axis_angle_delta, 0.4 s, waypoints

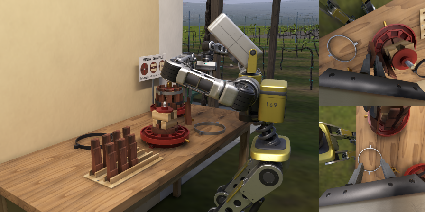R 300 -195 272, 1 32 -95, 100 0 1, 48. L 346 -25 217, 0 0 -100, 78 63 0, 11. Base. Camera -100 1476 598, 36 -90 -26, -93 -37 -1

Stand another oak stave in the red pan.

right position: 0.0 0.0 0.0
left position: 1.4 1.2 -0.5; rotation: -0.95 -0.28 -0.12 0.3; gripper: 0.0
